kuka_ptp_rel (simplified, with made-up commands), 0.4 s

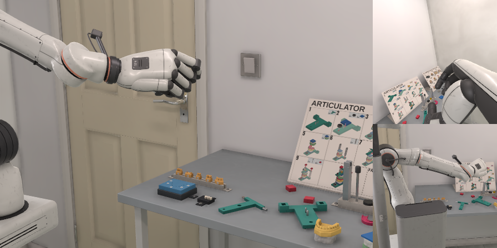R joints 86 -24 136 85 47 -74, 307 -446 409, 81 -18 -56, 7 -92 39, 25, tips 23 32 156, 24 96 157, 9 62 106, -14 57 94, -30 55 85. Torso joints 528. Base. Camera -1021 -1175 692, 85 47 -25, 47 -88 -2

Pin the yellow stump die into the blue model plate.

PTP_REL {A1 -5.74, A2 4.25, A3 -4.52, A4 -9.99, A5 1.22, A6 -3.90}
GRIP(19.3)
SET_thumb({thumb_x -0.2, thumb_y 3.8, thumb_z -0.1})
SET_middle({middle_x 0.0, middle_y -0.1, middle_z -1.1})
